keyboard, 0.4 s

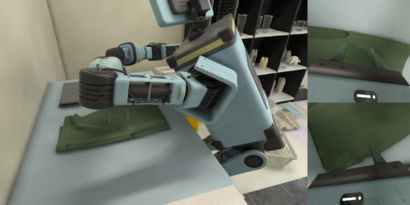R -168 502 885, 10 93 -36, -96 0 -27, 64. L -151 498 694, 6 92 -39, -97 -4 -25, 63. Base. Camera 573, 0 52 86, 100 0 0

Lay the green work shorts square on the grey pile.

R> a8 f25 s11 L> d14 f26 s5 k1 l1
